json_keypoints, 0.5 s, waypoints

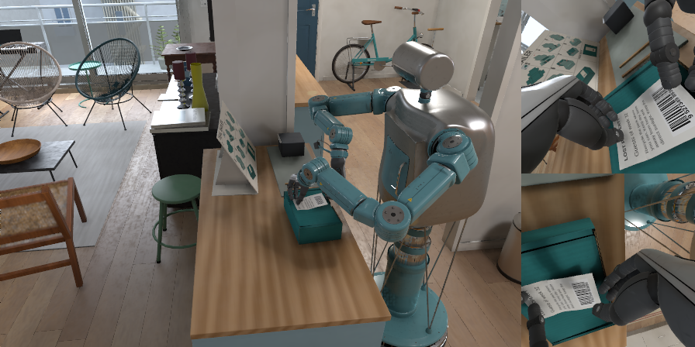R 401 55 965, 60 69 -41, -54 -4 -84, 16, tips 15 31 125, 21 62 125, 4 62 125. L 512 53 947, 11 -6 -99, -27 96 -9, 13, tips 15 -33 125, 21 -61 125, 4 -61 126. Base. Camera 738 1210 1737, -7 -86 -50, -100 9 -2
{"right": {"points": [328.8, -27.1, 1014.3, 410.4, 55.8, 979.7, 391.0, 54.5, 949.5], "thumb": [15.2, 31.3, 124.5], "index": [21.3, 62.3, 125.3], "middle": [4.2, 62.2, 125.4]}, "left": {"points": [498.2, 59.9, 1066.5, 507.3, 68.7, 946.0, 516.5, 36.6, 949.0], "thumb": [15.2, -32.7, 125.1], "index": [20.9, -61.1, 125.1], "middle": [4.1, -61.3, 125.5]}, "base": [0.0, 0.0, 0.000]}

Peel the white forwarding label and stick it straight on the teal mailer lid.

{"right": {"points": [370.9, -79.0, 1038.4, 443.1, 2.6, 985.0, 427.2, -10.9, 955.3], "thumb": [15.2, 31.2, 124.5], "index": [21.3, 62.3, 125.2], "middle": [4.7, 62.5, 125.0]}, "left": {"points": [499.1, 60.8, 1055.0, 506.9, 71.2, 934.2, 517.1, 35.3, 937.6], "thumb": [15.4, -28.8, 125.0], "index": [20.8, -60.9, 125.9], "middle": [4.1, -61.3, 125.7]}, "base": [0.0, 0.1, 0.000]}
